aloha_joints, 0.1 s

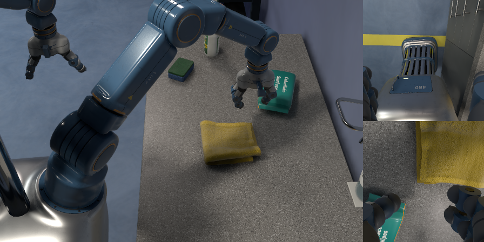R joints 38 32 -27 80 5 54 -147, 310 -630 144, 0 0 -100, 7 100 0, 53, tips 0 -39 116, 15 37 117, -15 37 117. L joints -49 31 -13 104 -11 58 134, 373 -64 260, 0 0 -100, 0 -100 0, 115, tips 0 72 116, 15 -71 117, -15 -71 117. Torso joints 288. Camera -643 -330 1036, 70 -6 -71, -10 -100 -1
[-0.864, 0.549, -0.229, 1.819, -0.185, 1.010, 2.342, 1.00, 0.000, 0.072, 0.116, 0.015, -0.071, 0.117, -0.015, -0.071, 0.117, 0.661, 0.552, -0.473, 1.395, 0.081, 0.942, -2.572, 0.47, 0.000, -0.039, 0.116, 0.015, 0.037, 0.117, -0.015, 0.037, 0.117, 0.288]

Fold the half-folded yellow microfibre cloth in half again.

[-0.865, 0.548, -0.229, 1.820, -0.186, 1.009, 2.343, 1.00, 0.000, 0.072, 0.116, 0.015, -0.071, 0.117, -0.015, -0.071, 0.117, 0.657, 0.540, -0.486, 1.419, 0.087, 0.930, -2.533, 0.47, 0.000, -0.038, 0.116, 0.016, 0.038, 0.117, -0.015, 0.038, 0.117, 0.288]
